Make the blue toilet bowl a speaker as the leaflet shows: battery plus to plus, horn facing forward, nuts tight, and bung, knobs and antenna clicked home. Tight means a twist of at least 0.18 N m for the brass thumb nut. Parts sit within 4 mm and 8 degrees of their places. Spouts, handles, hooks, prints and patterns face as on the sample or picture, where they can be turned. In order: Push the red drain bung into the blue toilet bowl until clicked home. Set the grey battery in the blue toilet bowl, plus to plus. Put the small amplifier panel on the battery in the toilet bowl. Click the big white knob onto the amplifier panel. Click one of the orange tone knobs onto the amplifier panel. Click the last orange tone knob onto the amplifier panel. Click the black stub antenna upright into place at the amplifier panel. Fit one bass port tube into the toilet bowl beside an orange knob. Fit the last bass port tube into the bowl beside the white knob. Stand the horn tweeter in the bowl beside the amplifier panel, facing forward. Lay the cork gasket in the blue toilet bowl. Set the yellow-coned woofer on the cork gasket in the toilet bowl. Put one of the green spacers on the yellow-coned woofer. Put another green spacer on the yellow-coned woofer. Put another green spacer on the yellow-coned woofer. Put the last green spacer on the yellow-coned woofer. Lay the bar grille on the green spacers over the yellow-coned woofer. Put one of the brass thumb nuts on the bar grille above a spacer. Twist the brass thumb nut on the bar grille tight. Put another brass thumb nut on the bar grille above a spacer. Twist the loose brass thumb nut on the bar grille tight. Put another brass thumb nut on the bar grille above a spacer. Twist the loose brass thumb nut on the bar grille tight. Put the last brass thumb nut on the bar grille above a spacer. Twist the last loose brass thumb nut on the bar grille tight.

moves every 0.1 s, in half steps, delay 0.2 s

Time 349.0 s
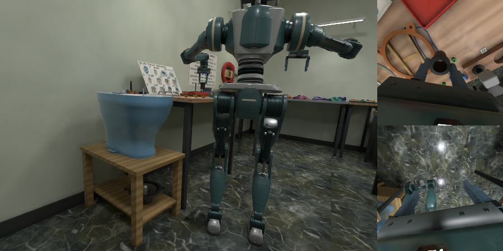C510 R675458581501600500597499474110e714434525 L524482673500600500600500496048e490441609

L471494480500536500500
L471494478500534500500
L471496478500534500500
L471498480500534500500
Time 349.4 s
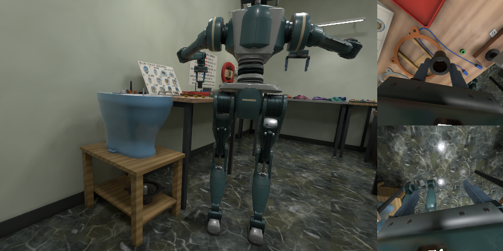C510 R675458581501600500597499474110e714434525 L519481670500600500596500472048e484440605

L471498480500534500500
L471498480500532500500
L475498482500530500500
L481498487500524500500
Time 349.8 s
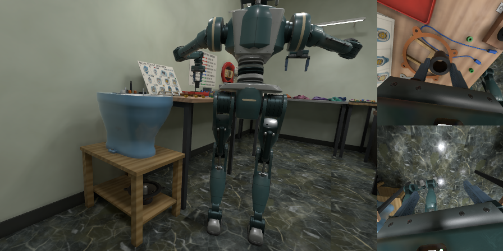C510 R675458581501600500597499474110e714434525 L512480665500600500586500449048e477438600

L487500491498516500500
L492500495498508500500
L496500498
hold
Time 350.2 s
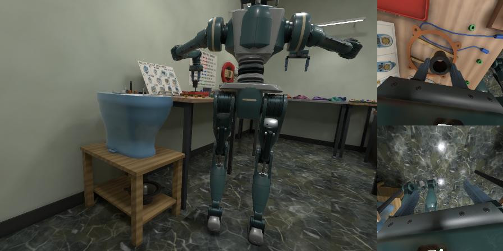C510 R675458581501600500597499474110e714434525 L509480663500600500579500438048e475438598

hold
hold
B492503500
B479508500
L498498498502500500500 B469511500
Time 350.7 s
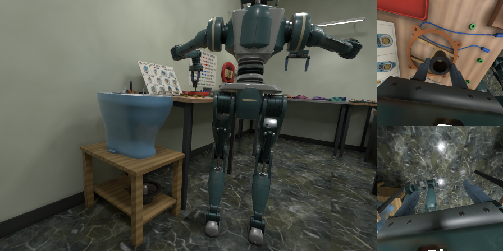C510 R675458581501600500597499474110e713434524 L509480663500600500579500438048e474437597

L496498496 B470510500
B482506500
hold
L504502504
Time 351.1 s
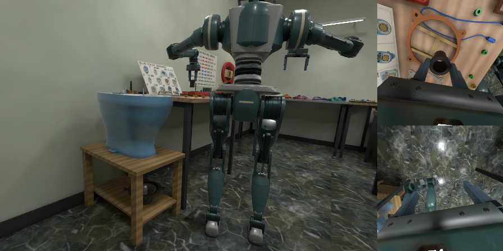C510 R667458570501600500597499474110e707434514 L502480652500600501579501438048e467437587

hold
hold
hold
hold
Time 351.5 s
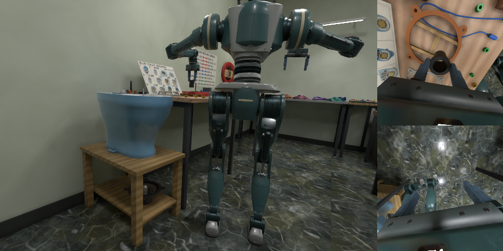C510 R668458571501600500597499474110e707434515 L502480652500600500579501438048e467438587

L491492489
L475486476500498500500
L455488455500496500500
L438494436500496500500
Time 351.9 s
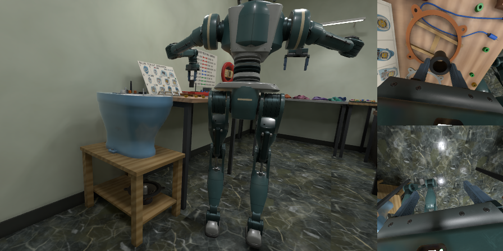C510 R668458571501600500597499474110e707434515 L501479651499600500579501438048e465436585

L427496423500494500500
L423498421500494500500
L421500419498494500500
L421500419498494498500
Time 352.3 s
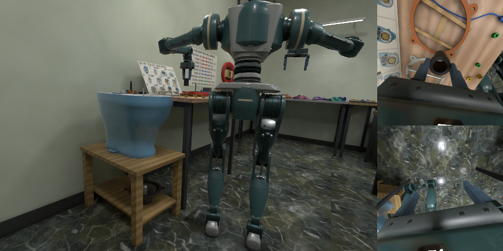C510 R668458571501600500597499474110e707434515 L485478635499600501581501442048e451427568

L421500421
L421498421500496500500e488414411
L421498421500494502500e498426414
L423500421500494500500
